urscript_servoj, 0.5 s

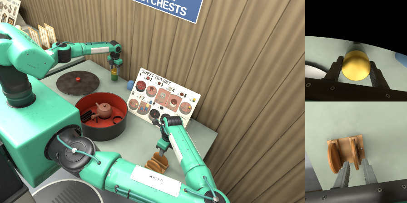R joints 109 78 -117 127 -92 80 138, 435 -380 121, 1 1 -100, 100 0 1, 28. L joints 86 22 -94 37 93 -82 15, 814 310 84, 1 -1 -100, 1 -100 1, 55. Torso joints 628. Base. Camera -119 -559 929, 67 35 -66, 57 -81 15
servoj([1.8972, 1.3612, -2.0443, 2.2083, -1.6122, 1.3938, 2.4013]) # right
rq_move(190) # right
servoj([1.4956, 0.3915, -1.6470, 0.6433, 1.6172, -1.4384, 0.2566]) # left
rq_move(127) # left
set_torso([0.628])
set_base([0.000, 0.000, 0.0000])

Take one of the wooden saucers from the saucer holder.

servoj([1.8369, 1.3448, -2.0880, 2.1953, -1.6769, 1.3140, 2.4151]) # right
rq_move(255) # right
servoj([1.6125, 0.5257, -1.6542, 1.0957, 1.6351, -1.5195, 0.5114]) # left
rq_move(158) # left
set_base([0.000, 0.000, -0.0004])
